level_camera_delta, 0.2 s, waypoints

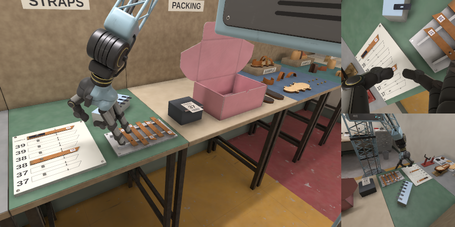R -248 385 605, -35 92 18, 91 37 -16, 19, tips 0 -22 158, 30 123 158, 0 20 160, -30 125 157. Base. Camera 496, 3 49 87, 100 -5 0

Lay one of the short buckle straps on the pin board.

R541504525509475487501t500500500i500502498m500501500r500499501 B500500500
